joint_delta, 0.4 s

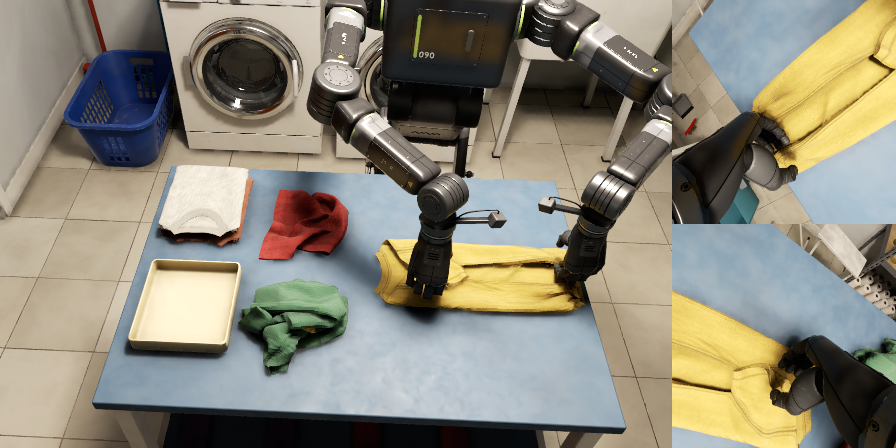R joints 90 3 -101 55 88 -75 59, 549 17 46, -49 5 -87, 87 -8 -49, 34, tips 15 22 124, 22 71 126, 4 71 125, -13 72 122, -28 74 109. L joints 81 49 -87 86 84 -85 42, 461 277 45, -63 -6 -78, -77 -7 63, 33, tips 15 -23 124, 21 -71 125, 4 -71 125, -12 -71 121, -28 -74 110. Torso joints 286. Base. Camera 1363 -101 1034, -68 -7 -73, -12 99 2

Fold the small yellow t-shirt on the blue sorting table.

R544515499554478519471501t500500500i500500500m500501500r500500500l500500500 L544516501532471532466499t500500500i500499499m500500500r500500500l500500500 B500500500
